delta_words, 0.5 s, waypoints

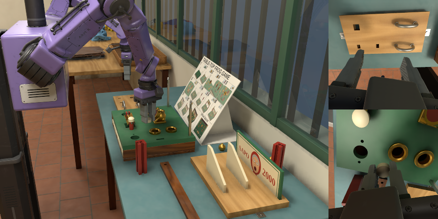R -58 513 1147, 0 100 0, 76 0 65, 24. L -181 481 1604, -1 100 0, 4 0 -100, 69. Base. Camera 653, 0 38 92, 100 0 0

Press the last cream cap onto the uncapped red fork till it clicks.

R left 76 up 10 away 112 cw 22 close 10 L right 0 tipaway 0 B500500500
